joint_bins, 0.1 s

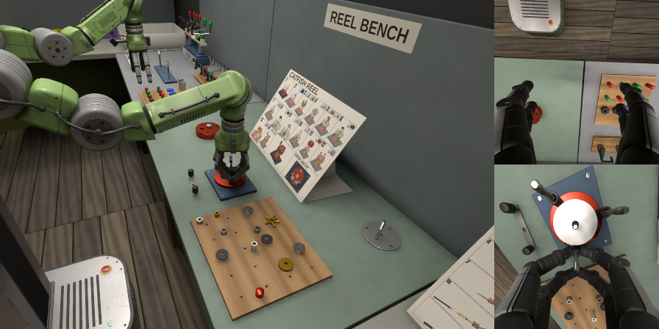R joints 1 19 25 60 133 131 151, 586 -207 79, 0 0 -100, 94 -34 0, 7, tips 19 -11 146, 18 12 146, -18 6 144, -18 -5 144. L joints 26 -18 80 55 108 162 -7, 444 373 199, 0 0 -100, -1 100 0, 126, tips 18 74 147, 18 -74 147, -18 -74 147, -18 74 147. Torso joints 781. Base. Camera 315 -826 588, 38 73 -57, 90 -42 6

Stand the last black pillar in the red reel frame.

128 128 128 128 128 128 128 19 128 125 128 128 130 129 128 130 128 128 127 128 128 128 128 128 128 128 128 255 128 128 128 128 128 128 128 128 128 128 128 128 128 128 128 128
